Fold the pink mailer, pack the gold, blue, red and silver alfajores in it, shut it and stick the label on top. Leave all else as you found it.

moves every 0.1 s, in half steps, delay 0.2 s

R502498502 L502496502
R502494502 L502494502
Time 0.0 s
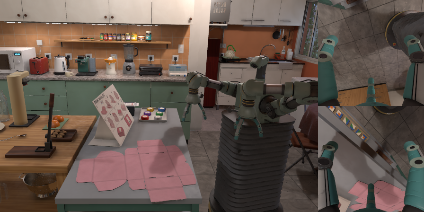C519 R555646637500600500527500404142t500418647i571541647m429541647e565601705 L614640563500600500473500596142t500582647i571459647m429459647e682579545

R502484502e501488496 L502482502e494486501
R503468503e501472496 L502468502e496470499
R503450503e501454496 L502450502e496452501
R503436503e503444497 L503436503e495442503
R501434504e503442497 L503434503e495442503
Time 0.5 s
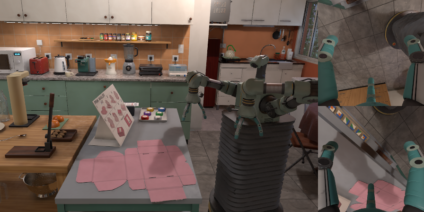C519 R555644637500600500527500404142t500418647i571541647m429541647e565599705 L614638563500600500473500596142t500582647i571459647m429459647e682577545

R502438502e501446494 L502438502e496444501
R502442502e501446496 L502442502e494444501
R502444502e501446496 L502444502e494444501
R502446502e501448496 L502444502e494446501
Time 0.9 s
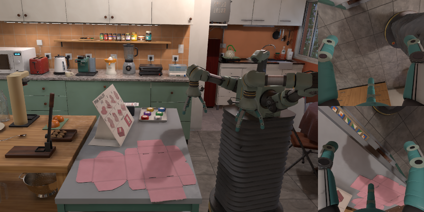C519 R555634637500600500527500404142t500418647i571541647m429541647e566590705 L614628563500600500473500596142t500582647i571459647m429459647e683568545

R502448502e501450496 L501446504e494448499
R502444502e501448496 L501442504e494446501
R502444502e501448496 L502444502e494446499
R503442505e501448496 L502442502e494444499
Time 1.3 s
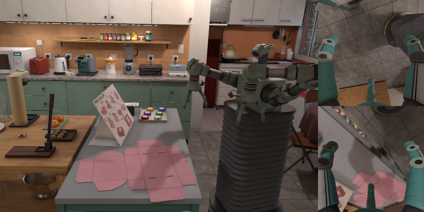C519 R555625637500600500527500404142t500418647i571541647m429541647e566580705 L614619563500600500473500596142t500582647i571459647m429459647e682559545

R503448505e498452498 L503448503e494448499
R503458505e497460497 L503458503e493454496
R502474502e497474497 L503474503e493470496
R502488502 L502488502
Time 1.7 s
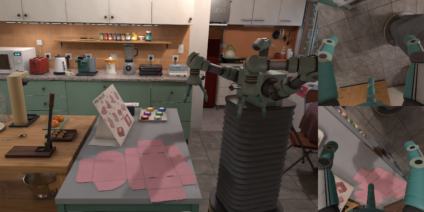C519 R555617637500600500527500404142t500418647i571541647m429541647e566571705 L614611563500600500473500596142t500582647i571459647m429459647e682550545

hold
hold
hold
hold
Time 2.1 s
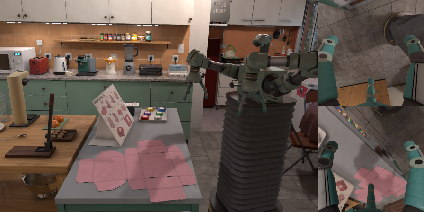C519 R555613637500600500527500404142t500418647i571541647m429541647e565568705 L614608563500600500473500596142t500582647i571459647m429459647e682546544

hold
B502503500
B506508499
B511515498
L499500496 B516523497
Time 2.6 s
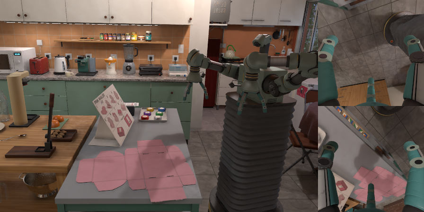C519 R555613637500600500527500404142t500418647i571541647m429541647e565568705 L614607563500600500473500596142t500582647i571459647m429459647e682546544

B522530496
B526536495
B530541495
B534546495
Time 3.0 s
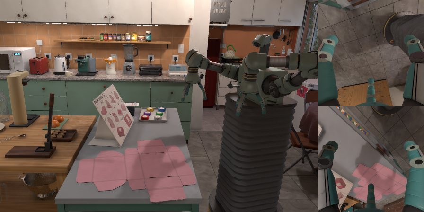C519 R551613628500600500526500403142t500418647i571541647m429541647e562568695 L609607554500600500474500597142t500582647i571459647m429459647e677546534

B537550494
B539554493
B541557493
B543559493
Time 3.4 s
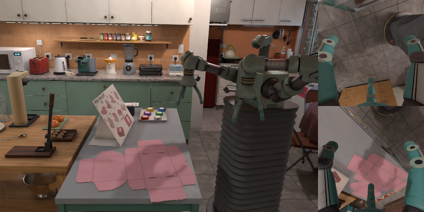C519 R542613608500600500524500403142t500418647i571541647m429541647e554568676 L599607533500600500476500597142t500582647i571459647m429459647e667546513

B544560492
B544560492
B543559493
B541556493
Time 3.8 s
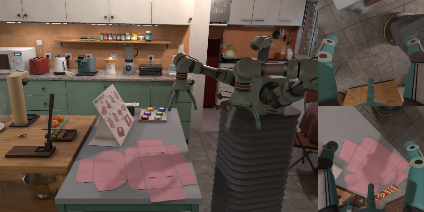C519 R530613582500600500522500402142t500418647i571541647m429541647e543568650 L585607506500600500478500597142t500582647i571459647m429459647e653546485

B539554493
B537551493
B534547494
B530541495
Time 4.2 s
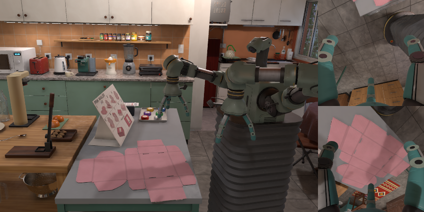C519 R517613558500600500520500402142t500418647i571541647m429541647e532568626 L571608481500600500480500598142t500582647i571459647m429459647e638546458

B526535496
B522529496
B517523497
B511516498
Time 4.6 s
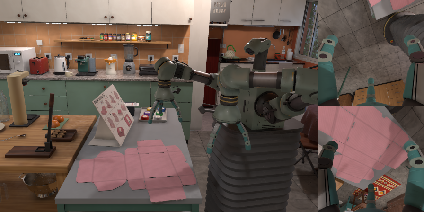C519 R508613540500600501519500402142t500418647i571541647m429541647e523568608 L560608462500600501481499598142t500582647i571459647m429459647e627546438

B506509499
hold
hold
hold
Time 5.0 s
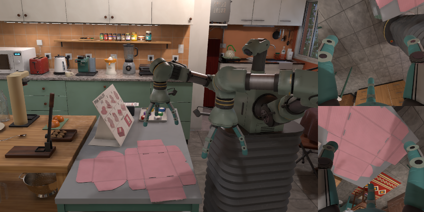C519 R503613533500600500518500402142t500418647i571541647m429541647e520568601 L556608454500600501482500598142t500582647i571459647m429459647e622546430

hold
hold
hold
hold
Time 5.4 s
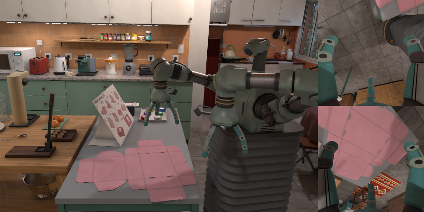C519 R504613534500600500518500402142t500418647i571541647m429541647e520568600 L556607455500600500482500598142t500582647i571459647m429459647e622546430

hold
hold
hold
hold
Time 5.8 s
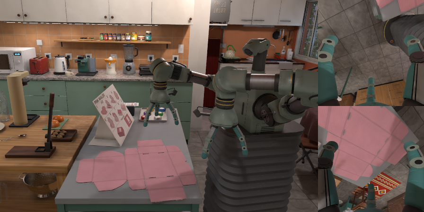C519 R504613533500600500518500402142t500418647i571541647m429541647e520568600 L556607454500600500482500598142t500582647i571459647m429459647e622546430

hold
hold
hold
hold
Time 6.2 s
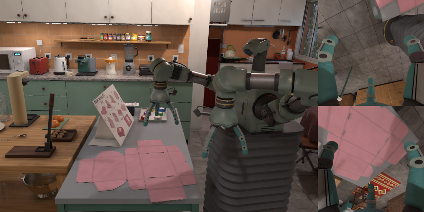C519 R504613533500600500518500402142t500418647i571541647m429541647e520568600 L556607455500600500482500598142t500582647i571459647m429459647e622546430

hold
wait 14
R491514512500480500500t500504500i497498500m503498500 Lt500496500i496502500m504502500
R481532522500458500500t500512500i490494500m510494500 Lt500488500i489506500m511506500
R471548531500442500500i490494500m510494500 Lt500488500i490506500m510506500
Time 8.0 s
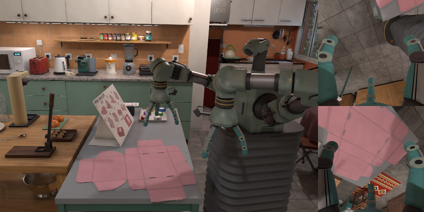C519 R504613533500600500518500402142t500418647i571541647m429541647e520568600 L556607454500600500482500598142t500582647i571459647m429459647e622546430

R468552532500438500500t500510499i491495499m509495499 Lt500490500i491506500m509506500
R468552532500438500500t500507499i491495499m509495499 Lt500493500i491506500m509506500
R468550532500436500500t500506500i490495500m510495500 Lt500495500i490506500m510505500
R470552532498436500500t500505500i489494500m511494500 Lt500495500i490505500m510505500
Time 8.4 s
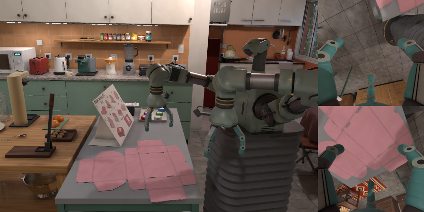C519 R499621537500600500548500412120t500432646i559534647m441534647e519571604 L556607455500600500482500598120t500568647i559466647m441466647e622546430

R470552532498436500500t500506500i489494500m511494500 Lt500494500i490505500m510505500
R468552532498438502500t500507500i491494500m509494500 Lt500493500i490505500m510506500
R468552532500438502500t500508500i496497500m504497500 Lt500492500i490506500m510506500
R468550532500438502500t500509500i497498500m503498500 Lt500492500i490506497m510506497
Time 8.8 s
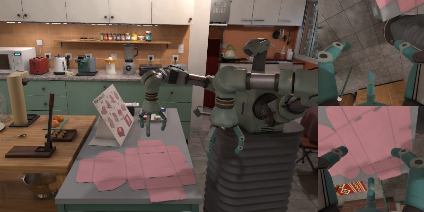C519 R493630542501600500577499436096t500439646i546527646m454527646e517575608 L556607454500600500482500598098t500561647i547473647m453472647e622546430

R468550532500436500500t500509500 Lt500491499i490506492m510506492
R468550532500436500500t500504500i489494499m511494499 Lt500491500i490506489m510506489
R468552532500436500500t500500501i499500500m501500500 Lt500491499i490506488m510506488
R468550532500436502500t500501500 Lt500488493i496502494m504502494
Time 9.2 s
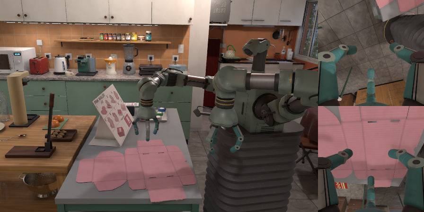C519 R488638546500600500593500463085t500448646i543525646m457525647e516579612 L556607455500600500482500598074t500552647i536479644m464479644e622546430

R471552531500438502500 Lt500488489i497502496m503502496
R476550527500446502500 Lt500488488
R481548520500458500500 Lt500491496i497502498m503502498
R489546514500474500500 Lt500493500i488507494m512507494
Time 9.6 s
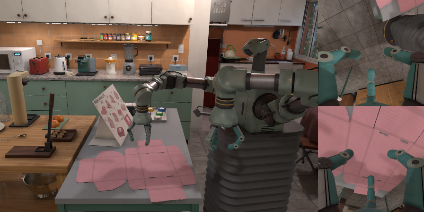C519 R482648552500600500600500504081t500451647i541524646m459524646e516584614 L556607455500600500482500598050t500536638i527484633m473484633e622546430

R496544507 Lt500503502i499500500m501500500
R499542504 Lt500501496i502499501m498499501
R502542502 Lt500500496
R503542503 Lt500498497
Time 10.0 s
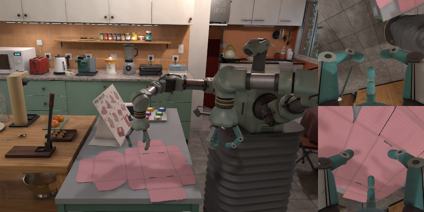C519 R480655554500600500598500519081t500451646i542524646m458524646e515588614 L556607455500600500482500598035t500530637i520488630m480488630e622546430

R503542503
R503542503
R502542502
R502542502
